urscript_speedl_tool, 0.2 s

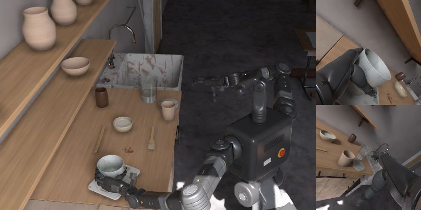R 235 1069 1797, -34 91 24, -74 -42 52, 96, tips 15 -30 113, 21 123 113, 4 124 114, -12 124 110, -29 120 89. L -243 1164 1273, -16 10 98, 99 7 16, 96, tips 0 19 118, 28 -110 119, 1 -107 120, -21 -104 118, -45 -97 104. Camera 2152, -1 54 84, 100 2 0

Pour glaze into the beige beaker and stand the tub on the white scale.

speedl(in_tool([0.000, 0.000, 0.000, 0.00, 0.00, 0.00]), a=5) # right
rq_move(0) # right
set_thumb([0.000, 0.000, 0.000]) # right
set_index([0.000, 0.000, 0.000]) # right
set_middle([0.000, 0.000, 0.000]) # right
set_ring([0.000, 0.000, 0.000]) # right
set_little([0.000, 0.000, 0.000]) # right
speedl(in_tool([-0.016, 0.003, 0.005, 0.00, 0.00, 0.00]), a=5) # left
rq_move(0) # left
set_thumb([0.000, 0.000, 0.000]) # left
set_index([0.000, 0.000, 0.000]) # left
set_middle([0.000, 0.000, 0.000]) # left
set_ring([0.000, 0.000, 0.000]) # left
set_little([0.000, 0.000, 0.000]) # left
